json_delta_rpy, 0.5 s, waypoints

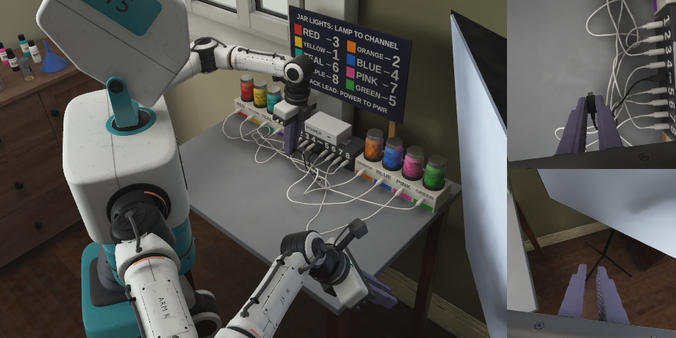R 471 -350 952, 65 0 -76, 0 -100 0, 17. L 471 236 912, -11 8 -99, 87 49 -6, 14. Base. Camera 120 -908 1801, 16 77 -62, 96 -27 -9

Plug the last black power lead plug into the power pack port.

{"right": {"position": {"x": 0.0, "y": 0.2, "z": 0.2}}, "left": {"position": {"x": 54.3, "y": 20.1, "z": -0.8}, "rotation": {"roll": 16.1, "pitch": -6.4, "yaw": -53.6}, "grip": 0.00}, "base": {"forward": 0.2, "left": 0.1, "turn_left": 0.0}}
